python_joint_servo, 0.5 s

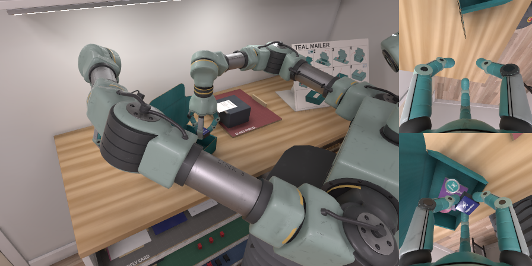R joints 96 20 -88 92 -122 116 35, 512 -63 106, 0 0 -100, -100 4 0, 32, tips 0 -21 145, 23 11 146, -24 12 146. L joints 111 21 -111 57 -102 111 -164, 620 197 168, -3 0 -100, -94 -35 3, 48, tips 0 32 146, 28 -16 147, -27 -16 147. Torso joints 257. Base. Camera 117 521 650, 45 -65 -62, -81 -59 3
right.servo_j([1.682, 0.355, -1.535, 1.597, -2.138, 2.018, 0.614])
right.gripper.move(0.032)
right.move_thumb(0.000, -0.021, 0.145)
right.move_index(0.023, 0.011, 0.146)
right.move_middle(-0.024, 0.012, 0.146)
left.servo_j([1.936, 0.366, -1.945, 0.991, -1.777, 1.943, -2.860])
left.gripper.move(0.048)
left.move_thumb(0.000, 0.032, 0.146)
left.move_index(0.028, -0.016, 0.147)
left.move_middle(-0.027, -0.016, 0.147)
torso.move(0.257)
base.move(0.000, 0.000, 0.000)

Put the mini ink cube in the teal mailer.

right.servo_j([1.566, 0.211, -1.578, 1.462, -2.193, 1.898, 0.623])
right.gripper.move(0.018)
right.move_thumb(0.000, -0.014, 0.142)
right.move_index(0.005, 0.006, 0.138)
right.move_middle(-0.007, 0.005, 0.139)
left.servo_j([1.936, 0.367, -1.944, 0.993, -1.777, 1.943, -2.860])
